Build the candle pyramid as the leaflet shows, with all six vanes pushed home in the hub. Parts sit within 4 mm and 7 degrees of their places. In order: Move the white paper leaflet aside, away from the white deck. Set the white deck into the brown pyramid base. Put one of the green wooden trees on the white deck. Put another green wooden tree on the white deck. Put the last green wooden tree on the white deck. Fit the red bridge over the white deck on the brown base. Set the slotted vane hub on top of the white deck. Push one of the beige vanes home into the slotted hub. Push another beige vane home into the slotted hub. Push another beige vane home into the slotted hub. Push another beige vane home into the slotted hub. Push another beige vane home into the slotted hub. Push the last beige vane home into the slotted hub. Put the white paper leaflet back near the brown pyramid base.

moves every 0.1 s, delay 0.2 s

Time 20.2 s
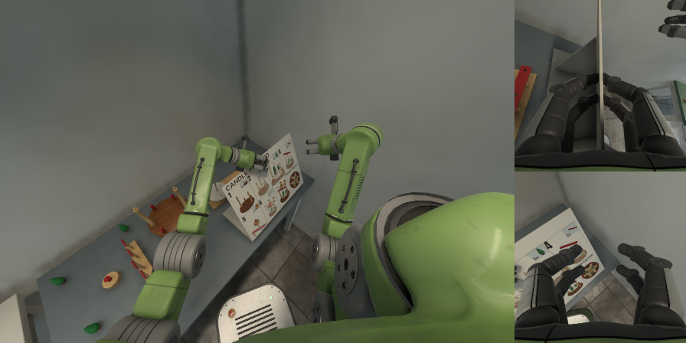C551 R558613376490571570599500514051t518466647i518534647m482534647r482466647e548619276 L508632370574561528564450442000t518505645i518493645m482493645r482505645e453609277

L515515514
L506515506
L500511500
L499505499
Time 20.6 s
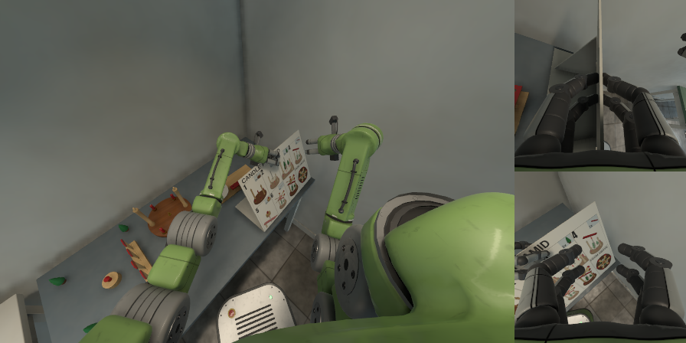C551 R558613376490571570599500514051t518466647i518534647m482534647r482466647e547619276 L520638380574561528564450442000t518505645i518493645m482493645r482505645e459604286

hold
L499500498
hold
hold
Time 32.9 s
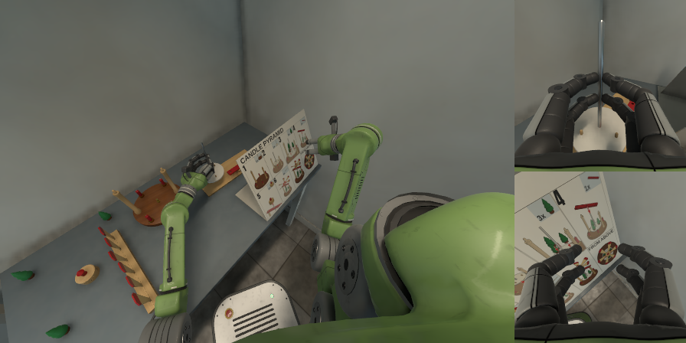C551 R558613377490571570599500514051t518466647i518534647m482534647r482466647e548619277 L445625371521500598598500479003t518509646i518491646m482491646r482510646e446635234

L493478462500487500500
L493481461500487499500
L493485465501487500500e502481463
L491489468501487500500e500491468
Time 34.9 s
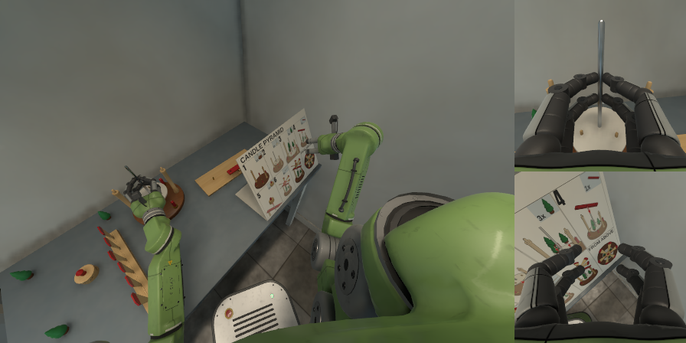C551 R558612377490571570599500514051t518466647i518534647m482534647r482466647e548619277 L393622339439499579579500561003t518509646i518491646m482491646r482509646e450635216

hold
hold
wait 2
L500501499
L500503499
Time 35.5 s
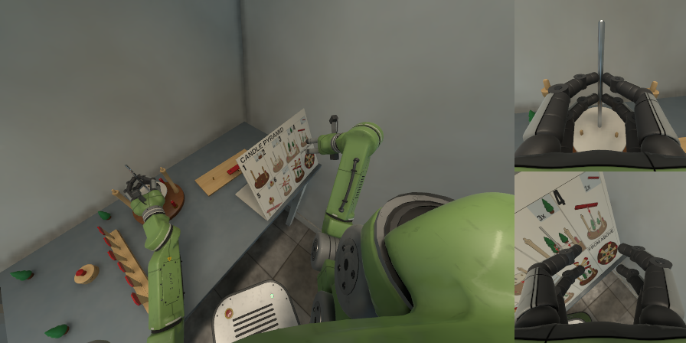C551 R558612377490571570599500514051t518466647i518534647m482534647r482466647e548619278 L392623340439499579579500561003t518509646i518491646m482491646r482509646e450635217

L500505499
L500505499
L500504499
L500503499
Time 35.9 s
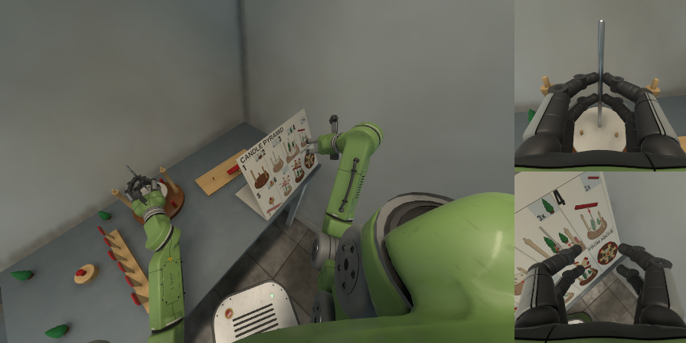C551 R558612377490571570599500514051t518466647i518534647m482534647r482466647e548619278 L392624340439499579579500561003t518509646i518491646m482491646r482509646e450636217

L500502499
L500502499
hold
L500501499
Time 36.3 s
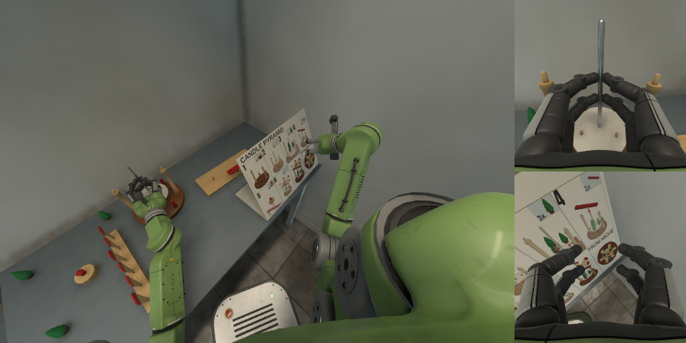C551 R558612377490571570599500514051t518466647i518534647m482534647r482466647e548619278 L392626340439499579579500561003t518509646i518491646m482491646r482509646e450636217

L500501499
L500502499
L500503499
L500504499
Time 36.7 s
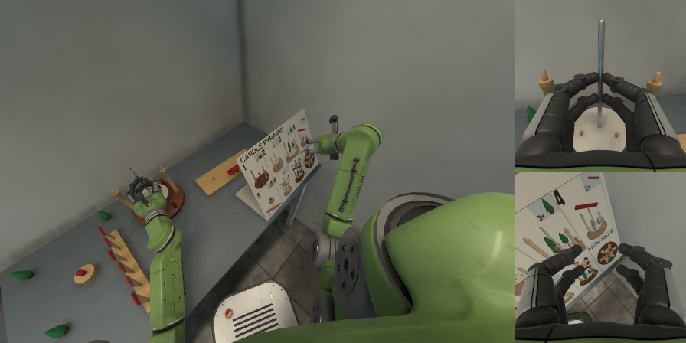C551 R558612377490571570599500514051t518466647i518534647m482534647r482466647e548619278 L392627340439499579579500561003t518509646i518491646m482491646r482509646e450636217

L500504499
L500504499
L500505499
L500505499
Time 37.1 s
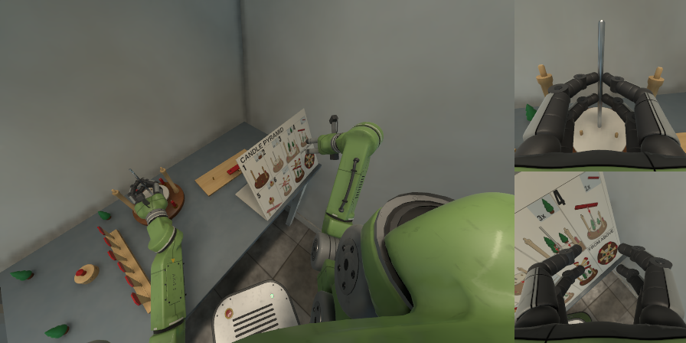C551 R558612377490571570599500514051t518466647i518534647m482534647r482466647e548619278 L392629340439499579579500561003t518509646i518491646m482491646r482509646e450637216

L500503499
L500501499
hold
hold
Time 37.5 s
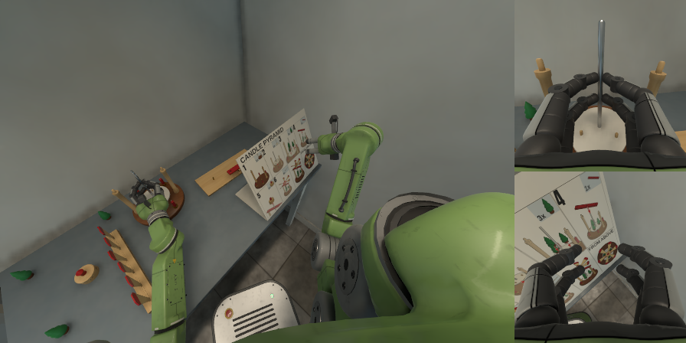C551 R558612377490571570599500514051t518466647i518534647m482534647r482466647e548619278 L392630340439499579579500561003t518509646i518491646m482491646r482509646e450637216

Lt500495498i500507497m500507497r500493497
Lt500499500i500501500m500501500r500499500
Lt500501500i500499500m500499500r500501500
Lt500502500i500498500m500498500r500502500
Lt500502499i500498499r500502499
Lt500503500i500497500m500497500r500503500
Lt500505500i500495500m500495500r500505500
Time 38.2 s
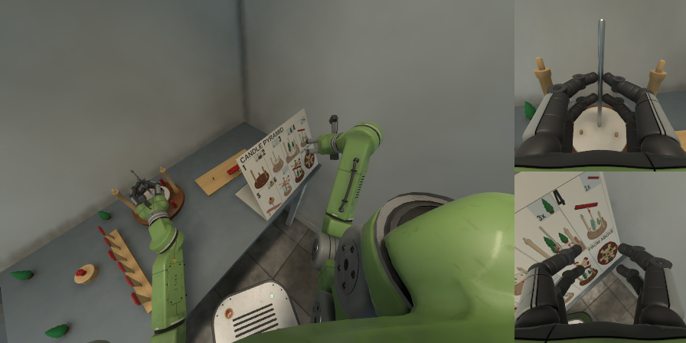C551 R558612377490571570599500514051t518466647i518534647m482534647r482466647e548619278 L392631340439499579579500561007t518511647i518489647m482489647r482511646e450637216

L500499499m500495500
hold
Li500498500
hold
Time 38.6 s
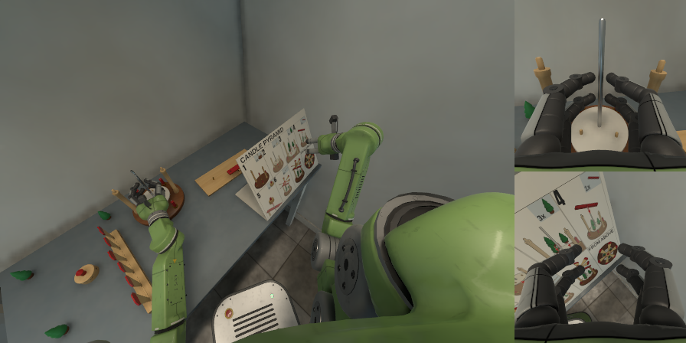C551 R558612377490571570599500514051t518466647i518534647m482534647r482466647e548619278 L392631340439499579579500561017t518516646i518484647m482484647r482516646e450637216

hold
L506498491
L512496483
L516493475498499499500
L515487471496497498500t500503500i500497500m500497500r500503500
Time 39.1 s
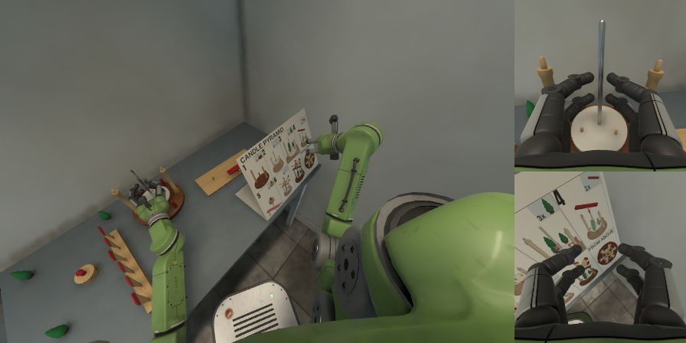C551 R558613377490571570599500514051t518466647i518534647m482534647r482466647e548619277 L394630337439500579579500561018t518516646i518483647m482483647r482517646e451637212

Re500501500 L508476471492494496500t500509500i500492500m500491500r500509500e499483482
L497466475487490493500t500514500i500486500m500486500r500514500
L483460483481487490500t500513500i500487500m500487500r500513500
L471460489475487489500t500508500
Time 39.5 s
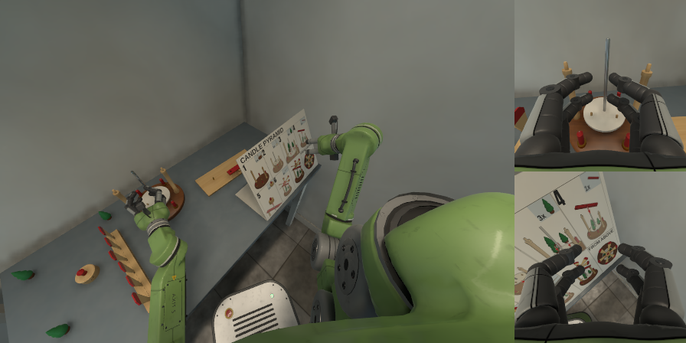C551 R558614377490571570599500514051t518466647i518534647m482534647r482466647e548621278 L397623326433512573574503567032t518524647i518477647m482477647r482523646e451633206

L460464492471493487500i500496500
L455472492469500485500
L453482491469508483500
L453488489472513482500
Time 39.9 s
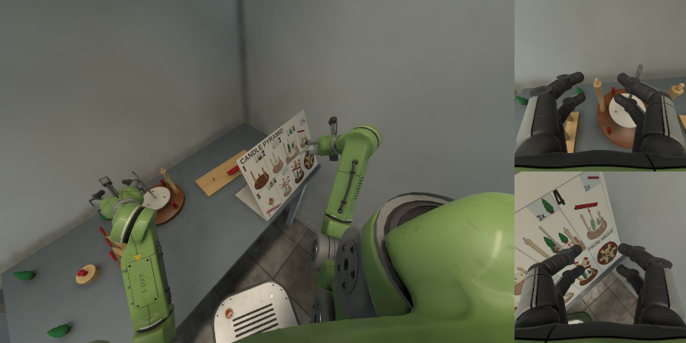C551 R558614377490571570599500514051t518466647i518534647m482534647r482466647e548621278 L384611322430544556568516572048t518532647i518468647m482468647r482532646e449627222

Re500501500 L455494489476517482500e452463544
L457498489479520482500
Re500501501 L458504490482523483500e445465527
L459510491486525484500
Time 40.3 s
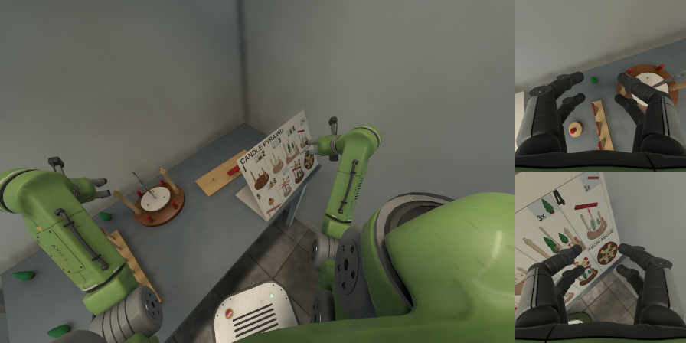C551 R558614377490571570599500514051t518466647i518534647m482534647r482466647e548621278 L366608318455578544585521549048t518532647i518468647m482468647r482532646e434612244

L459519491490528486500
L461527491495531487500
L465539492501532490500
L470548494506531494500
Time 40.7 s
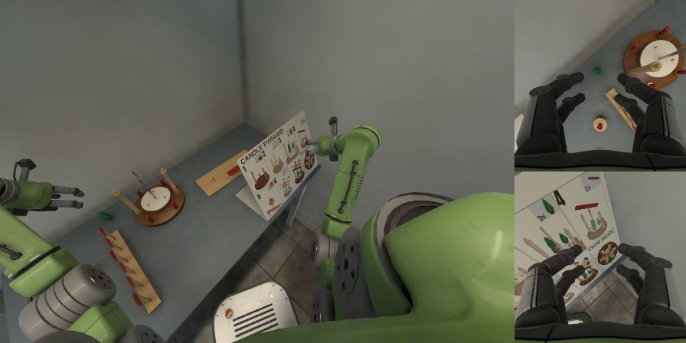C551 R559614377490571570599500514051t518466647i518534647m482534647r482466647e548621278 L349614314490592537599507510048t518532647i518468647m482468647r482532646e412598252

Re499498499 L478554498508526497500
L486551502508519499500
L495540504505511500500
L501527505503505500500
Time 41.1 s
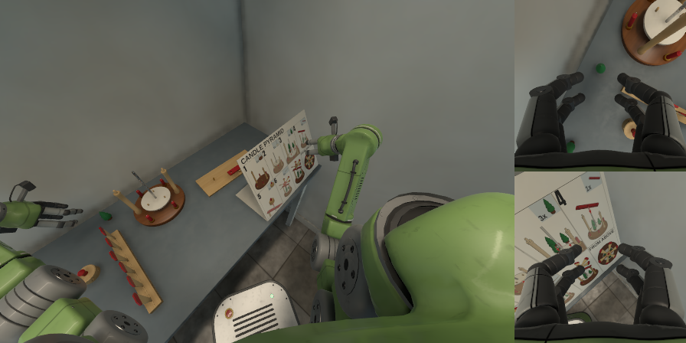C551 R559613377490571570599500514051t518466647i518534647m482534647r482466647e549620278 L338633312515589543595499469048t518532647i518468647m482468647r482532646e396597252

L503516505
L503509503
hold
hold
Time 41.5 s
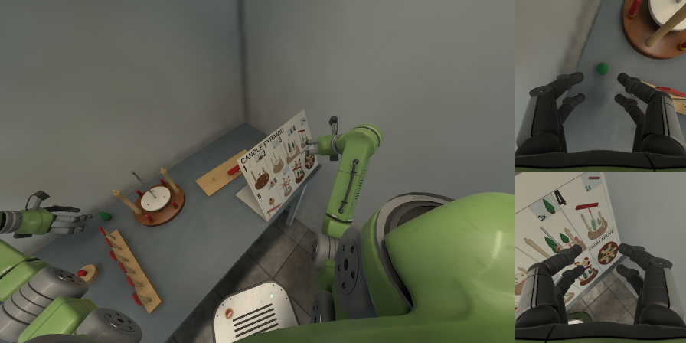C551 R559613377490571570599500514051t518466647i518534647m482534647r482466647e548620277 L337643314519587545593499462048t518532647i518468647m482468647r482532646e394602252

hold
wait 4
L502499500
hold
hold
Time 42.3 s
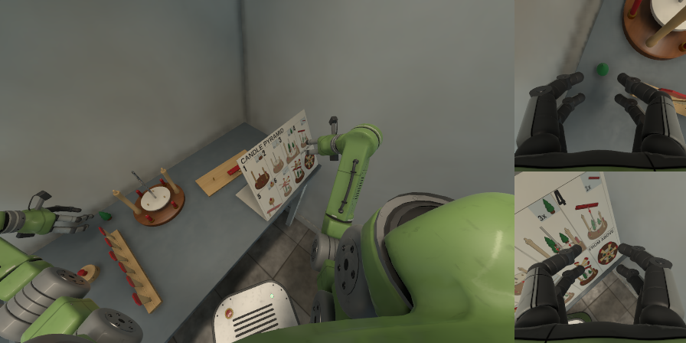C551 R559613377490571570599500514051t518466647i518534647m482534647r482466647e548620277 L338644314519587545593500463048t518532647i518468647m482468647r482532646e394603252

hold
L506510504t500495500i500505500m500505500r500495500
L510521509500501501500
L510527510t500495500i500505500m500505500
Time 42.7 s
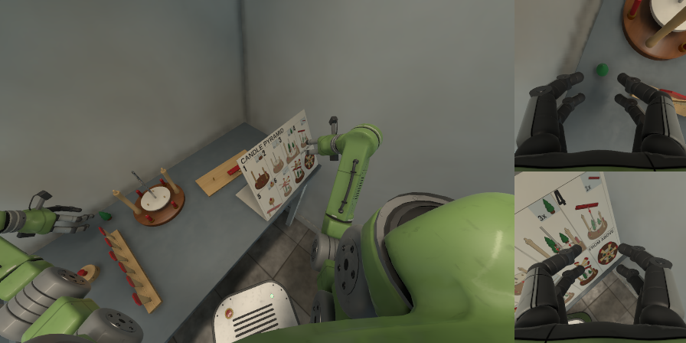C551 R559613377490571570599500514051t518466647i518534647m482534647r482466647e548620277 L338644314518587545593500463048t518532647i518468647m482468647r482532646e394603252

L506526508t500496500i500505500m500505500r500495500
L504523507t500496499i500505499m500505499r500495499
L503519506t500498500i500502500m500502500r500499500
L503513503t500498499i500504499m500504499r500497499
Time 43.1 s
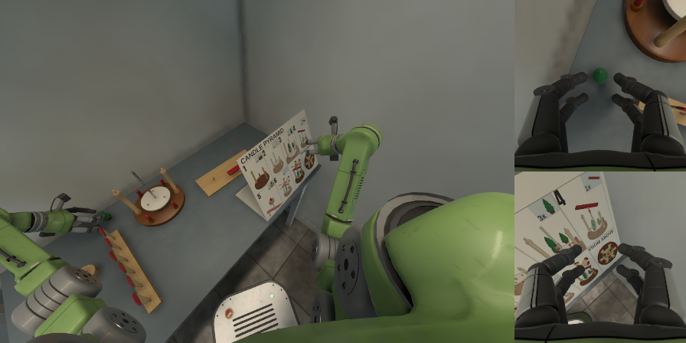C551 R559613377490571570599500514051t518466647i518534647m482534647r482466647e548620277 L341657319518588544592500462035t518525646i518475647m482475647r482525646e397609254

L502507501t500494499i500509498m500509498r500492498
Lt500500501i500499500m500499500r500500501
L501500500i500497501m500497501r500502501
hold
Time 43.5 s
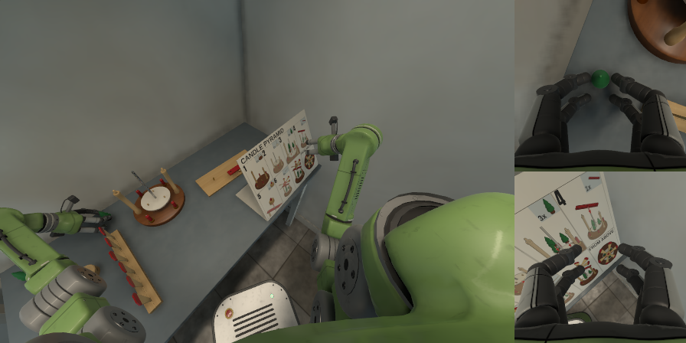C551 R559613377490571570599500514051t518466647i518534647m482534647r482466647e548620277 L342660320518588545592500462025t518521645i518480645m482480645r482521645e397610254

L501499499
hold
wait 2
L501499499500499500500t500497499i500503499m500503499r500498499
L501499498t500493498i500508498m500508498r500492498
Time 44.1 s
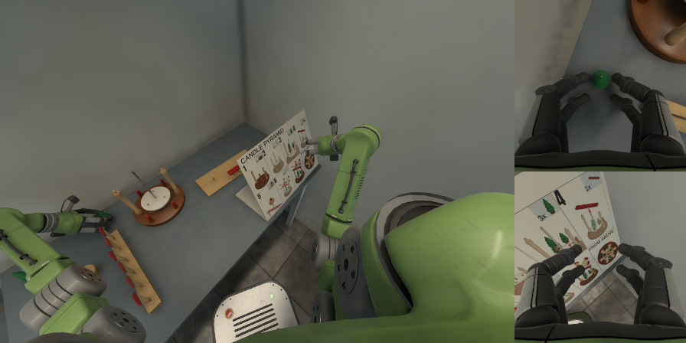C551 R559613377490571570599500514051t518466647i518534647m482534647r482466647e548620277 L342661320518588545592500462033t518524647i518476647m482476647r482524646e397610254

Lt500494500i500505500m500505500r500496500
Li500508501m500508501r500492501
Lt500502501i500498501m500502501r500498501
Lm500504501r500496501
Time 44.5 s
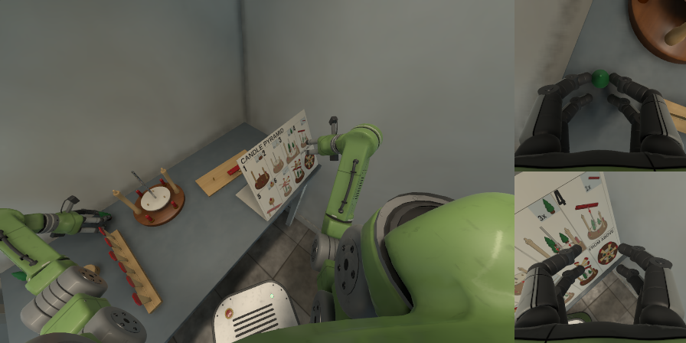C551 R559613377490571570599500514051t518466647i518534647m482534647r482466647e548620277 L342661320518588545593500463024t518519646i518480646m482481646r482519646e398611254

Lt500497499i500503499m500501500r500499500
Lt500493498i500510498m500506498r500494498
Lt500489497i500515496m500511496r500490496
Lm500511496r500490496
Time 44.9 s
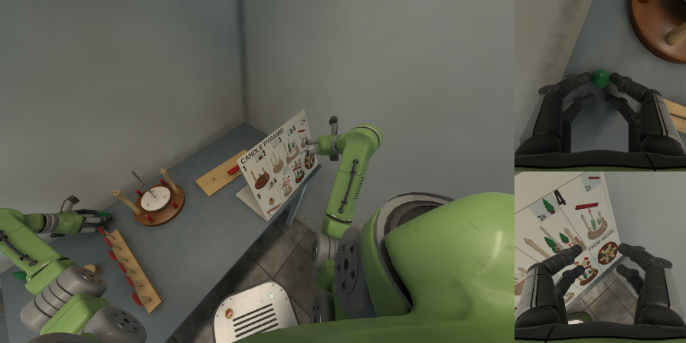C551 R559613377490571570599500514051t518466647i518534647m482534647r482466647e548620277 L342661320518588545593500463023t518519647i518481647m482485647r482516646e398611254

Lt500490497i500514495
hold
Lm500502499
hold
L501497500
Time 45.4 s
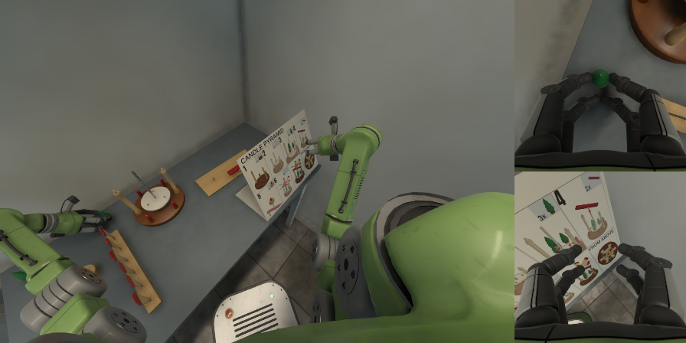C551 R559613377490571570599500514051t518466647i518534647m482534647r482466647e548620277 L342661320518588545593500463021t518518647i518482647m482494643r482508643e398611254

L501488499
L502477499
L505464499501498502500
L509454500501496504500e509496499
L515446500500493506500
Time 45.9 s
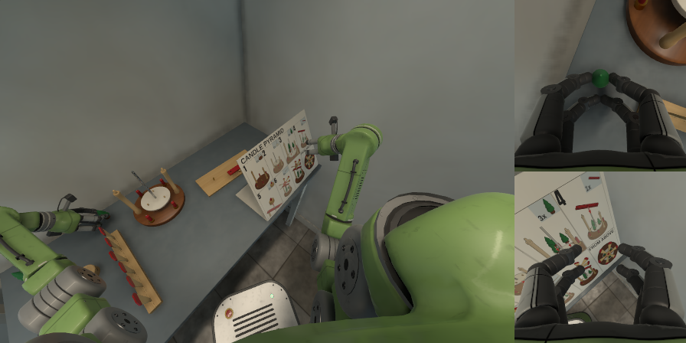C551 R559613377490571570599500514051t518466647i518534647m482534647r482466647e548620277 L342656320518588545593500463021t518518647i518482647m482494643r482508643e398609254

L520442501500492507500
L524441501501490508500
L528443501502488508500
L535448501503486507500
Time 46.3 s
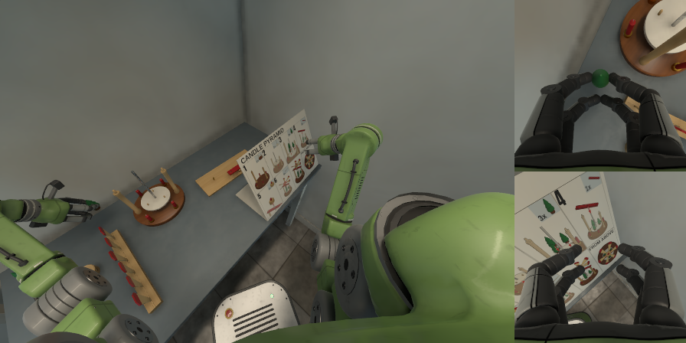C551 R559613377490571570599500514051t518466647i518534647m482534647r482466647e548620277 L347635320506588547595508471021t518518647i518482647m482494643r482508643e404607253

L542454502504483506500
L550465502507481503500e538506492
Re500498499 L557475502509480499500e540512488
Re499496498 L561488502510480496500e541517484
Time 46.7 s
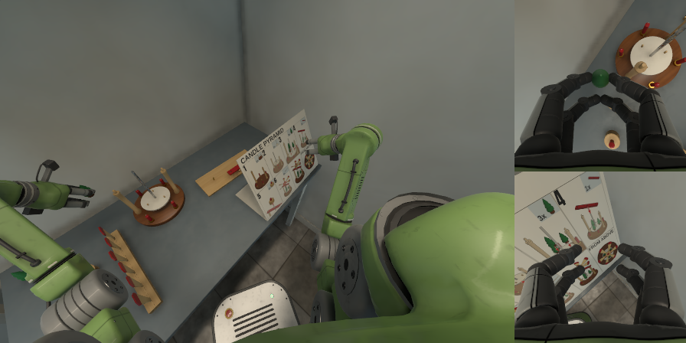C551 R559613377490571570599500514051t518466647i518534647m482534647r482466647e548620277 L360614321487586549598520492021t518518647i518482647m482494643r482508643e417605251

Re499496498 L561499503510480494500e540518480
L560513503509480491500
L557523503506482490500
L549535503500484490500
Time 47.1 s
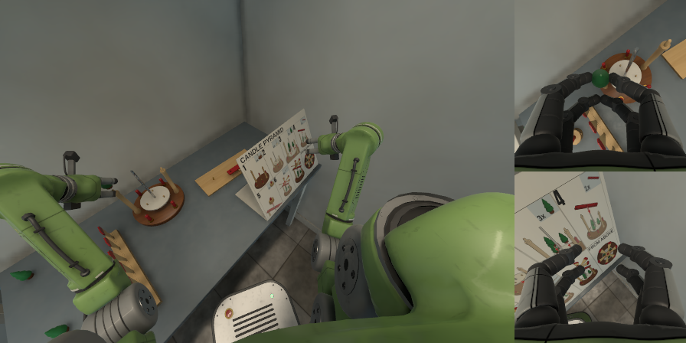C551 R559612377490571570599500514051t518466647i518534647m482534647r482466647e548618277 L383606322473579555596516523021t518518647i518482647m482494643r482508643e433610244

L540544504496487490500
L527550510494489491500
L515551517494491493500
L501544525495494495500
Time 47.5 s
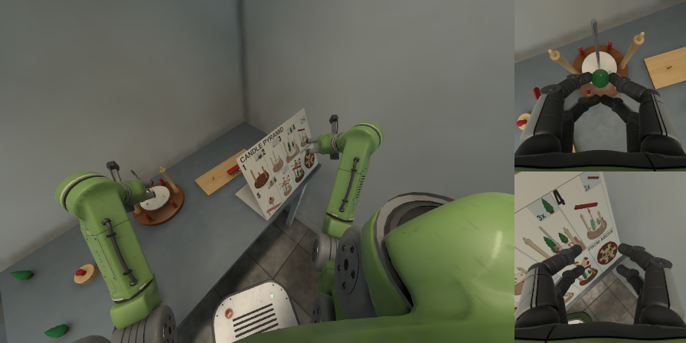C551 R558612377490571570599500514051t518466647i518534647m482534647r482466647e548618277 L404619324471582550589503546021t518518647i518482647m482494643r482508643e444616236

L491535529497497497500
L488523524499499498500
L490512516
L493504509
